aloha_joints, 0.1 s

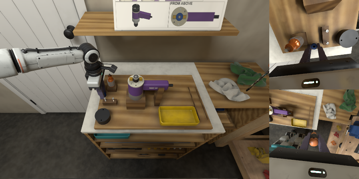R joints 127 64 -96 96 110 -115 -145, 403 -373 391, 0 0 -100, 0 -100 0, 33. L joints 83 29 -104 77 87 -71 -40, 528 168 30, 0 0 -100, -100 0 0, 28. Torso joints 400. Base. Head 0 52. Camera 145 0 562, 62 0 -79, 0 -100 0
[1.444, 0.500, -1.816, 1.347, 1.526, -1.247, -0.704, 0.22, 2.217, 1.123, -1.675, 1.672, 1.915, -2.013, -2.528, 0.25, 0.400, 0.000, 0.000, 0.000, 0.002, 0.908]

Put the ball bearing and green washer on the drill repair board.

[1.444, 0.501, -1.816, 1.348, 1.525, -1.246, -0.704, 0.33, 2.218, 1.122, -1.675, 1.671, 1.915, -2.013, -2.528, 0.00, 0.400, 0.000, 0.000, 0.000, 0.002, 0.905]
